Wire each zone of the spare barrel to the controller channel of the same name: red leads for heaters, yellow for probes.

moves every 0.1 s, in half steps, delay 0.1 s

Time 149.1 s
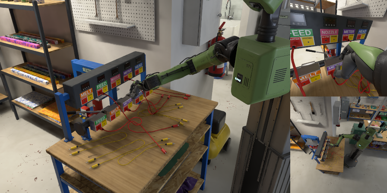C528 R476667570446584504476480595011t517528606i517566608m507543574r490540566e569626583

R524548427491444495500
R527544430492446494500
R531542431491444493500
R535540436489444494500
R540536440488444493500
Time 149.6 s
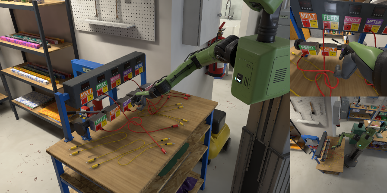C528 R483679550456586472431488572011t517528606i517566608m507543574r490540566e577619589

R543532445488446493500
R547526450488446493500
R552524457488444493500
R558520462488444493500
R563518468488446493500
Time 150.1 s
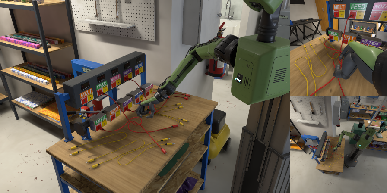C528 R495686537479584449406498535011t517528606i517566608m507543574r490540566e578610593

R571516474488446493500
R581516484487444495500
R591514495485444493500
R601512508484446495500
R609510517484450498500
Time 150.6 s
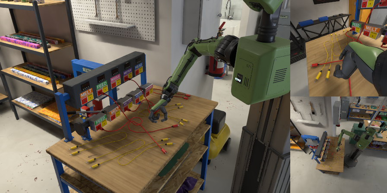C528 R519691531516576437402505481011t517528606i517566608m507543574r490540566e576602595

R613508527484456498500
R611504533486462499500
R597502532487470500500
R576500526490480503500
R543500516494488501500
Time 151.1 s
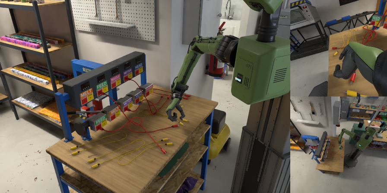C528 R547692539537568437414500449011t517528606i517566608m507543574r490540566e580599597

hold
R500500500
hold
hold
hold
R488496496498502503500t500499500i500501500
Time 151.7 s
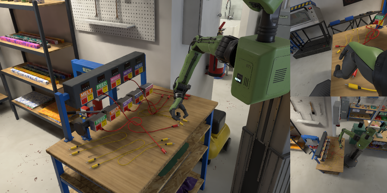C528 R551692540540567438416499446011t517528606i517566608m507543574r490540566e581598597

R475494490498504506500
R475496486499502507500
R485500486502500507500
R493502492503500505500
hold
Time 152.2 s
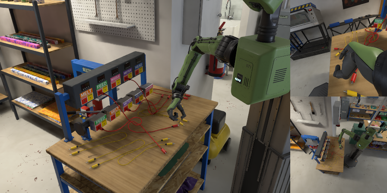C528 R546692538536569437415495447012t517527606i517567608m507543574r490540566e581599597

hold
hold
hold
B500500501
B500500507
B500500520
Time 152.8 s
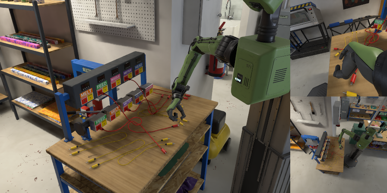C528 R546692538535570437416495447012t517527606i517567608m507543574r490540566e581599597

R500498497 B500500535
B500500548
B500500559
B500500567
R500498497 B500500573
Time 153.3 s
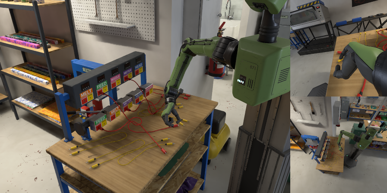C528 R539692526543570443423495436012t517527606i517567608m507543574r490540566e566599590

B500500576
B500500576
B500500573
B500500567
B500500559
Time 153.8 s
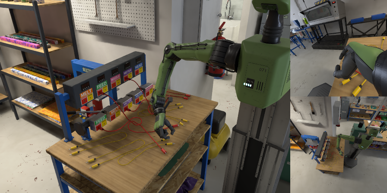C528 R530692498558570458446495416012t517527606i517567608m507543574r490540566e539599569

B500500548
R500500503 B500500535
B500500521
B502500508
R500500503 B512500501
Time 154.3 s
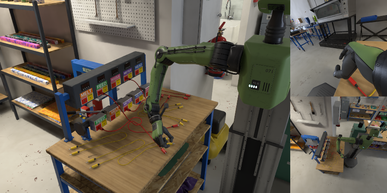C528 R529692485563570467458495409012t517527606i517567608m507543574r490540566e526599554

B528500498
B542500498
B551500499
B552500499
B546500499
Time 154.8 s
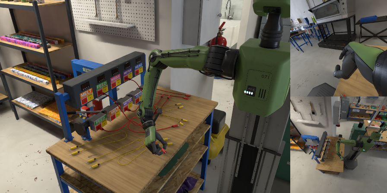C528 R518692470563570466457495410012t517527606i517567608m507543574r490540566e518600541

B533500499
B516500499
B504500492
B499500478
B499500459
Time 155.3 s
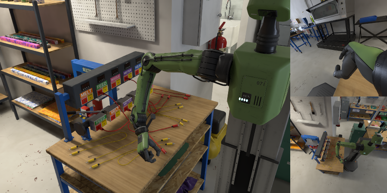C528 R511692462563570465456495410012t517527606i517567608m507543574r490540566e509599530

R502500501 B499500444
B500500436
R502500501 B500500436
B500500441
B500500453
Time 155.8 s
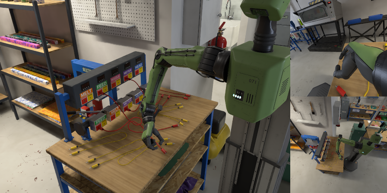C528 R515692483554570453438495421012t517527606i517567608m507543574r490540566e526599548

B500500469
hold
R497498495
R498498496
hold
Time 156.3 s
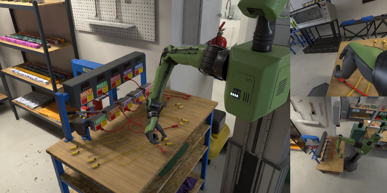C528 R517692490550570449433495426012t517527606i517567608m507543574r490540566e535600556

hold
R503504502502502501500
R510528510509510507500
R517552521519520512500
R522560524523522513500
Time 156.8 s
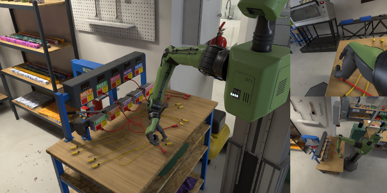C528 R518696491546573450429496429012t517527606i517567608m507543574r490540566e537600557

R520550523524520511500
R511530511516512505500
R502512504
hold
hold
